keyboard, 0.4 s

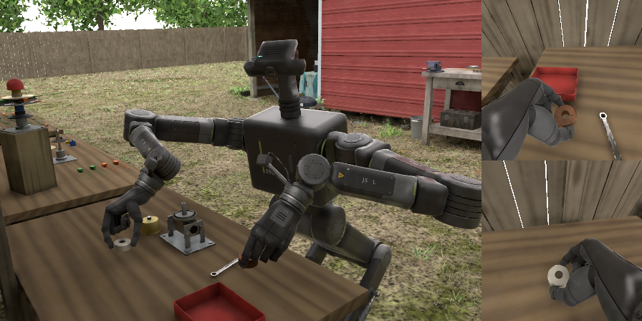R -306 469 947, 5 85 -53, -100 0 -10, 23, tips 15 19 124, 15 71 125, 6 44 64, -10 41 57, -21 41 52. L 0 448 810, -43 88 19, 41 0 91, 24, tips 15 -18 124, 15 -69 125, 7 -45 63, -10 -42 56, -22 -42 51. Base. Camera 1378, -1 28 96, 100 4 0

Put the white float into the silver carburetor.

R> d61 r61 w41 q4 x15 middle 0 1 -1 ring 0 2 0 little 0 1 -1 L> x15
